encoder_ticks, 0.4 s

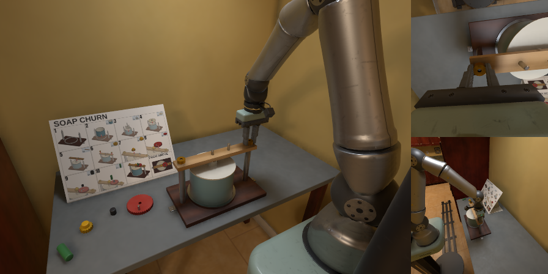R joints -23 17 -33 121 13 46 163, 450 -43 999, 0 0 -100, 2 100 0, 25. Torso joints 541. Camera -114 441 1401, 78 -41 -47, -46 -89 1
1783,2238,1668,3422,2196,2570,3904,25,541

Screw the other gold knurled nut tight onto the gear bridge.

1787,2237,1670,3422,2202,2570,3899,38,541
